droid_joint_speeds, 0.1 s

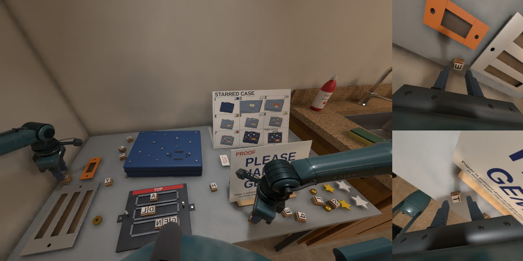R joints 94 66 -126 139 -115 68 -154, 268 -240 55, 0 0 -100, 79 -62 0, 42. L joints 84 50 -107 57 88 -75 115, 535 482 56, -5 18 -98, -96 -27 0, 38. Torso joints 409. Base. Camera 114 -14 549, 77 -12 -62, -16 -99 0

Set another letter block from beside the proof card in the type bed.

[0.01, 0.00, -0.03, -0.02, -0.01, -0.02, -0.02, 0.62, -0.01, -0.01, 0.00, -0.02, 0.00, 0.00, -0.01, 0.66, 0.002, 0.000, 0.000, 0.00]
